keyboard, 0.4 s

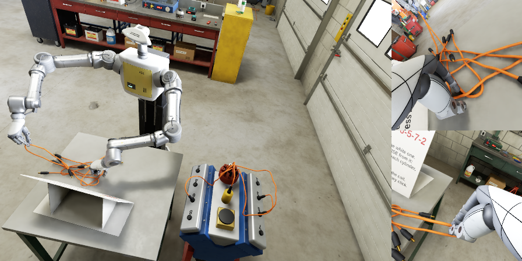R -805 1047 906, 23 97 -3, -14 0 -99, 0, tips 17 42 135, 18 54 135, 7 48 67, -11 47 60. L -402 1173 836, 0 100 0, 98 0 -18, 11, tips 15 -31 134, 17 -70 135, 7 -47 80, -11 -44 71. Base. Camera 1200, 10 66 74, 99 -14 0

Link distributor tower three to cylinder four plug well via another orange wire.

L> a4 r37 w4 x1
